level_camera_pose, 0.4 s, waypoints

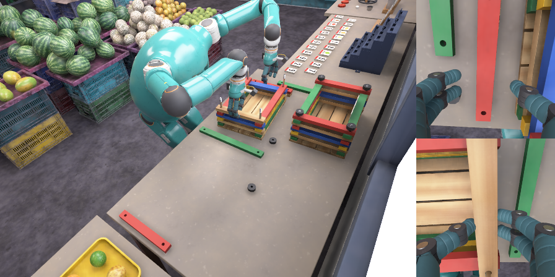R 55 680 851, -2 100 -2, -51 -3 -86, 22, tips 0 -19 144, 12 20 146, -12 20 146. L 237 717 1149, 0 100 1, -58 1 -81, 61, tips 0 40 145, 12 -38 146, -12 -39 147. Base. Camera 1585, -7 69 72, 99 10 0
R514670463498600498449497414022t500500500i500500500m500500500 L559679537500600501442501419061t500500500i500500500m500500500 B500500500

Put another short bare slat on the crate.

R514670463498600498449497414009t500499500i500501500m500501500 L561687537500600501442501419037t500488500i500512500m500512500
